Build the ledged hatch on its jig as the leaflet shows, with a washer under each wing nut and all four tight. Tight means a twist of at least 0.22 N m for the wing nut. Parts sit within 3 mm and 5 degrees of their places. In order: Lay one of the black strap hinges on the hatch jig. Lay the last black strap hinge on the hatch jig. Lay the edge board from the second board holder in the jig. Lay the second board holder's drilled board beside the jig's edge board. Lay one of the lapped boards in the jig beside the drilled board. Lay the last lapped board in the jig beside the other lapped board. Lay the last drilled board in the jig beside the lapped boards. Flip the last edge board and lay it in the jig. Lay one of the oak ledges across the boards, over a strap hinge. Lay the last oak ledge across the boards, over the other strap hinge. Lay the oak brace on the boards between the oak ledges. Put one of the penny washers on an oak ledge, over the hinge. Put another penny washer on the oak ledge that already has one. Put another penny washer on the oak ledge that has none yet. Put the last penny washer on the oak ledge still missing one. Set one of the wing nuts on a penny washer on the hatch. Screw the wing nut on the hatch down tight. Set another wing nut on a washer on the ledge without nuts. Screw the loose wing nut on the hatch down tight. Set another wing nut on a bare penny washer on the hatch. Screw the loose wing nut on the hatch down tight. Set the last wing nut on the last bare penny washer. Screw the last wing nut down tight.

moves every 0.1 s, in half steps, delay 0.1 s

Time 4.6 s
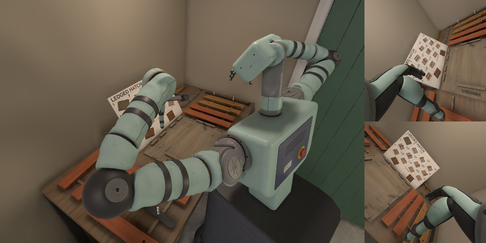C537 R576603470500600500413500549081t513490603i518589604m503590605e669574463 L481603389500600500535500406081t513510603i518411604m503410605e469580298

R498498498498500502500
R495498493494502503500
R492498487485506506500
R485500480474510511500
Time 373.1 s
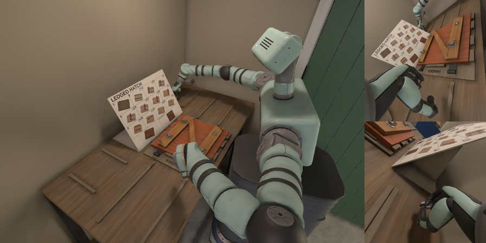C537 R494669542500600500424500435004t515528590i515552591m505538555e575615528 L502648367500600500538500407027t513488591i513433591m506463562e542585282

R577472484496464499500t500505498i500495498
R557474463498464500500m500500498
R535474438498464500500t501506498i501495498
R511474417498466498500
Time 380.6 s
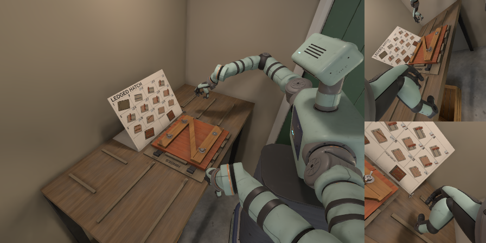C537 R532644497500600500420500559016t513519591i514560592m505537563e619594515 L530648348500600500538500408027t513488591i513433591m506463562e570585263

hold
hold
R494504503500510500500
R483514508500520500500
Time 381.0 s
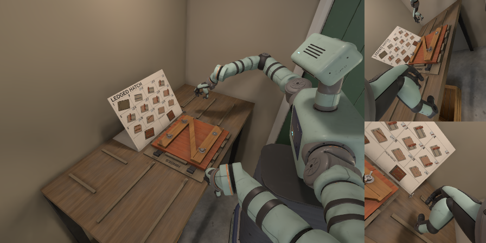C537 R531644497500600500420500560016t513519591i514560592m505537563e619594515 L529648348500600500538500408027t513488591i513433591m506463562e570585263

R472524512500528500500
R466530516500534500500
R466530516502538500500
R466530516502538502500
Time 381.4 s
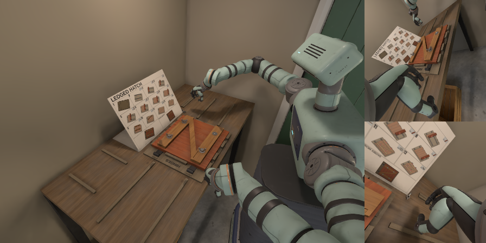C537 R525650500501600499433501574016t513519591i514560592m505537563e610598513 L530648348500600500538500408027t513488591i513433591m506463562e570585263

R466530516502536502500
R466530516502536500500
R466530516502538500500
R466530516502538502500
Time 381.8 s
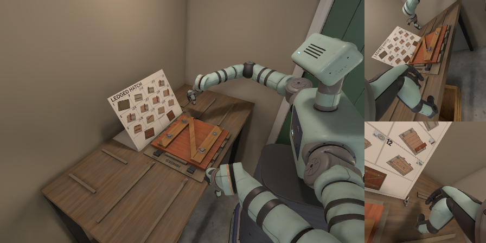C537 R516658504501600500460501592016t513519591i514560592m505537563e598604508 L530648348500600500538500408027t513488591i513433591m506463562e570585263

R466530516502536502500
R468530516500534502500
R476534511500526502500
R487534506502514502500
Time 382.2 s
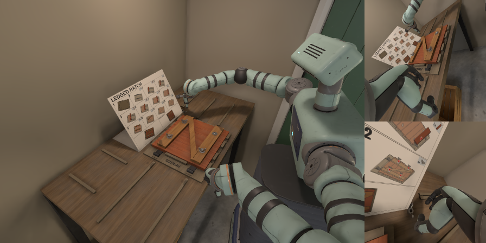C537 R508666507500600499486501599016t513519591i514560592m505537563e586609499 L529648348500600500538500408027t513488591i513433591m506463562e570585263

R497520504502506500500
hold
hold
R502506498500508502500
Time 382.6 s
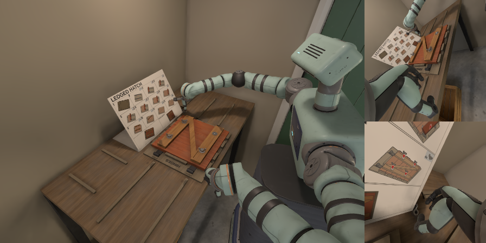C537 R507670508500600500491500600016t513519591i514560592m505537563e583612496 L530648348500600500538500408027t513488591i513433591m506463562e570585263

R502514500500516502500
R500516500502518500500
R502518500502518500500
R502518500500512502500
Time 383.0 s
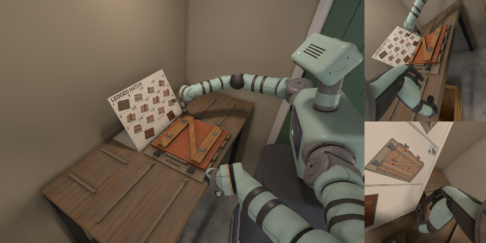C537 R507673508500600500500500600016t513519591i514560592m505537563e581614493 L529648348500600500538500408027t513488591i513433591m506463562e570585263

R502518498
R504516499500502500500
R504516501
hold
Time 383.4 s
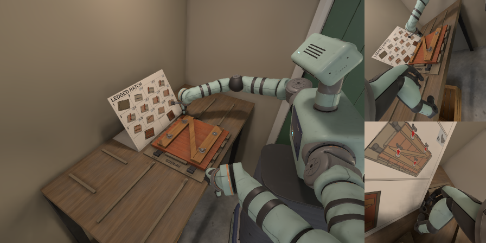C537 R507677508500600500506500600016t513519591i514560592m505537563e579616491 L530648348500600500538500408027t513488591i513433591m506463562e570585263

hold
hold
Rt501506500i500494500
Rt501511500i501489500
Rt500502499i500498499m500500499
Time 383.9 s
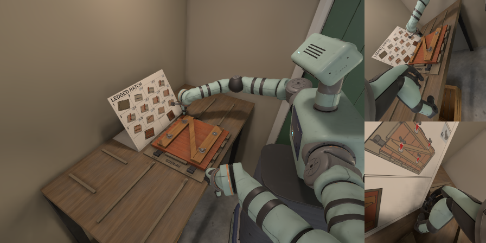C537 R507679508500600500506500600015t514520591i514559592m505537563e579617490 L530648348500600500538500408027t513488591i513433591m506463562e570585263

Rt500498500i500499500
Rt500495500i500499500
Rt501499499i501495499
Rt500501500i500498500m500500501
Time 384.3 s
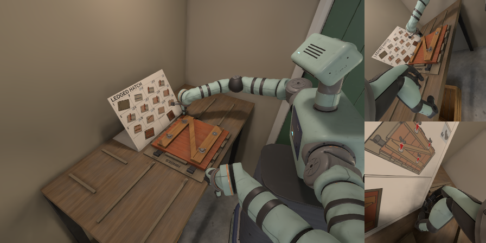C537 R507679508500600500506500600010t514523591i515554592m505537562e579617490 L529648348500600500538500408027t513488591i513433591m506463562e570585263

Rt500504500i500496500
Rt500504501
Rt500504500
Rt500500499i500499499
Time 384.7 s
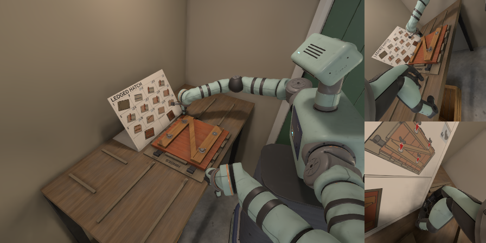C537 R507679508500600500506500600006t514525591i515550592m505537563e579617490 L529648348500600500538500408027t513488591i513433591m506463562e570585263

Rt501502498i501497498m500500499
Rt501504498i501494497m500500497
Rt501506498
Rt500506498i501494498m500500497
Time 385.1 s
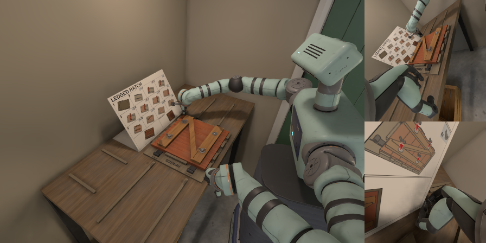C537 R507679508500600500506500600005t515525590i515549591m505537561e579617490 L529648348500600500538500408027t513488591i513433591m506463562e570585263

Rm500500497
Rt500507497
Rt501507497i501494497m500500497
Rt501506498i501495498
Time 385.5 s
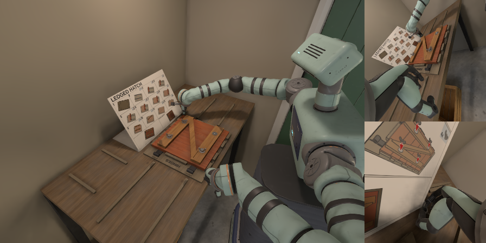C537 R507679508500600500506500600005t514526590i515549592m505537558e579617490 L530648348500600500538500408027t513488591i513433591m506463562e570585263

R502484500t501503499i500497499m500500497
R504458499
R507430495500494500500m500501500
R510410487500484500500m500500501e517450526
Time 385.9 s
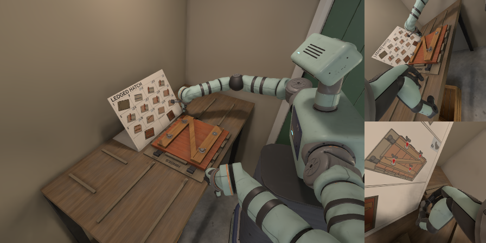C537 R507673508500600500506500600005t515525591i515549592m505537555e579615491 L529648348500600500538500408027t513488591i513433591m506463562e570585263

R515420482500476500500t501504498i501496498
R519450476500470500500m500500499
R520476472500466500500t500505498i501495497
R518490470498464498500t500506498i501494497m500501498
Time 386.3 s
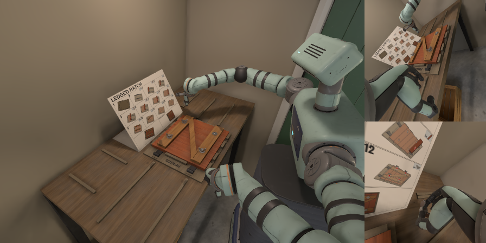C537 R510659503499600501486499599005t515526590i515549592m505537555e585606499 L530648348500600500538500408027t513488591i513433591m506463562e570585263

R518496470498462498500
R520498470500462500500t501506497
R520496472500464500500m500500499
R520496472498464500500
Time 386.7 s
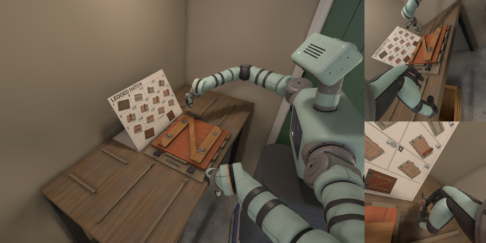C537 R514659497499600501458499591005t514526590i515549592m505538553e592605504 L529648348500600500538500408027t513488591i513433591m506463562e570585263

R520496472498464500500
R520498470500464500500
R518498470500464500500t500505498i501495497
R520498472498464500500
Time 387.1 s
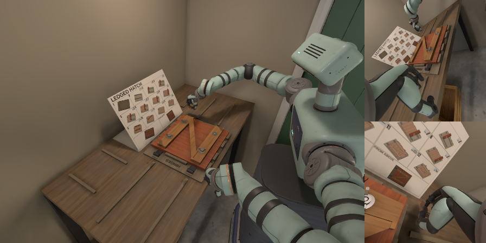C537 R518659490499600501434499576005t515526590i515549592m505538553e599606508 L530648348500600500538500408027t513488591i513433591m506463562e570585263

R520496472498464500500t500504499i500496498
R520496470500464500500t501505498i501495498
R518496472500464500500t501504498i501496498
R518498472498464500500m500500501
